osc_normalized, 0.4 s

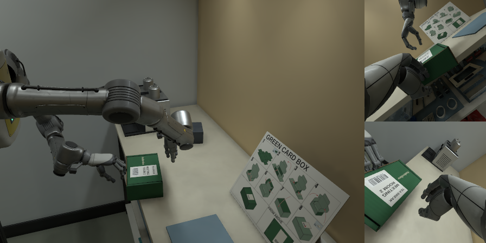R 687 -52 949, 0 -4 -100, 3 100 -4, 26, tips 15 29 134, 25 72 136, 7 72 136, -11 72 131. L 456 -2 860, 41 -6 -91, -90 13 -41, 26, tips 15 -29 134, 25 -71 135, 7 -72 135, -11 -72 132. Base. Camera 376 -1119 1651, 29 85 -43, 95 -32 -1

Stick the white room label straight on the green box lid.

[0.000, -0.003, 0.000, 0.000, 0.000, 0.000, 0.48, 0.000, 0.000, 0.000, 0.000, 0.000, 0.000, 0.000, 0.000, 0.000, 0.000, 0.000, 0.000, 0.270, -0.008, -0.005, 0.002, 0.005, 0.000, 0.49, 0.000, 0.000, 0.000, 0.000, 0.000, 0.000, 0.000, 0.000, 0.000, 0.000, 0.000, 0.000, 0.000, 0.000, 0.000]
